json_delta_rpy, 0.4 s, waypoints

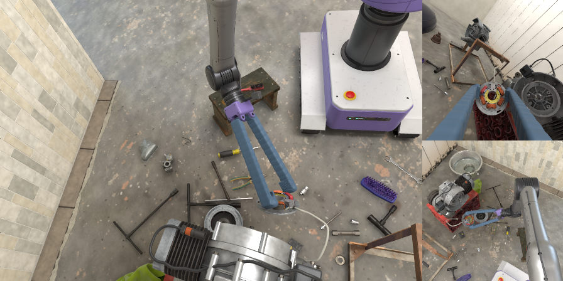R 689 -354 357, 78 47 -41, 62 -51 59, 94. Camera 985 -412 1247, -46 -17 -87, -12 98 -13

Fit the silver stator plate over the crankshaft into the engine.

{"arm": {"position": {"x": 32.0, "y": -37.5, "z": 56.6}, "rotation": {"roll": -15.0, "pitch": -24.7, "yaw": 1.3}, "grip": 0.37}}
